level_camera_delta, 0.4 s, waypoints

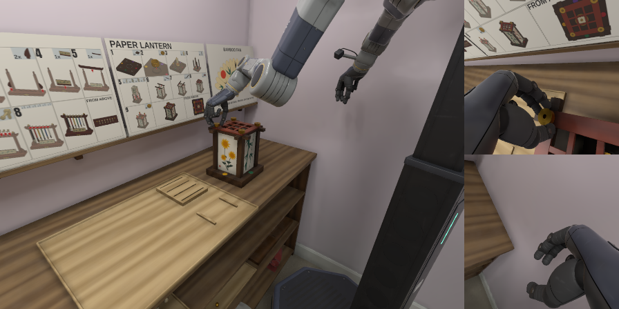R 457 170 947, 0 100 0, 3 0 100, 34, tips 15 23 125, 24 71 126, 6 71 125, -10 40 67, -21 39 60. L -53 264 883, 0 100 -1, 100 0 8, 20, tips 15 -29 125, 24 -64 126, 6 -64 126, -10 -41 66, -21 -39 60. Base. Camera 498, 1 41 91, 100 -3 0

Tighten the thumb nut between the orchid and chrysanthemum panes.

R500500500500500500501t500500500i500500500m500500500r500501499l500500500 L500500500500500500483t502480493i498510497m500510496r500500496l501499496 B500500500
